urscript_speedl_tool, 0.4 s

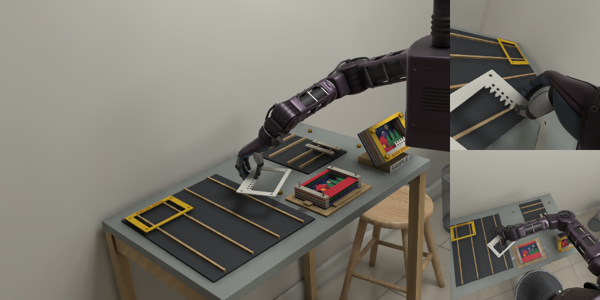R -12 754 1435, -7 99 -8, -96 -5 26, 17, tips 13 25 105, 17 55 105, 3 54 105, -11 53 102, -23 51 92. Base. Camera 834, -5 42 91, 99 11 0

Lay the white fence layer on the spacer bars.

speedl(in_tool([-0.005, -0.064, -0.007, 0.06, 0.03, -0.70]), a=5)
rq_move(247)
set_thumb([0.000, 0.000, 0.000])
set_index([0.000, 0.000, 0.000])
set_middle([0.000, 0.000, 0.000])
set_ring([0.000, 0.000, 0.000])
set_little([0.000, 0.000, 0.000])
set_base([0.000, 0.000, 0.000])
